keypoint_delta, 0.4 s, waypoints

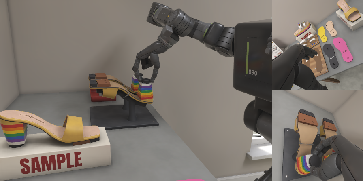R 38 178 809, -2 100 0, -94 -2 34, 28, tips 14 24 125, 24 67 125, 6 67 125, -10 43 56, -22 42 51. L 271 28 382, 0 100 0, 94 0 33, 96, tips 15 12 123, 21 -106 124, 4 -106 125, -13 -107 122, -28 -104 102. Base. Camera 343, 0 27 96, 100 -1 0

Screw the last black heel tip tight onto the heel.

R499500498503499495500499512t501497500i500503500m500502500r500500500l501499501 L500500499 B500500500
